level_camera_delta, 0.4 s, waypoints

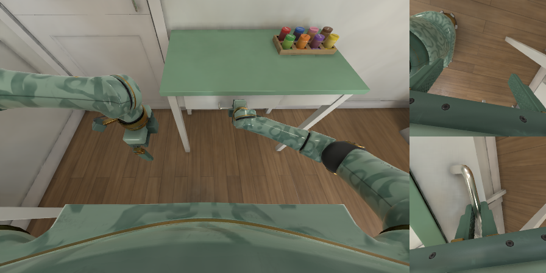R 151 550 459, -1 62 78, 2 78 -62, 12. L -178 414 204, 0 100 1, -3 -1 100, 110. Base. Head 0 62. Camera 1285, 0 88 47, 100 0 0

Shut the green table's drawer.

R499501515501500500488 L500500501500500500500 B500500500
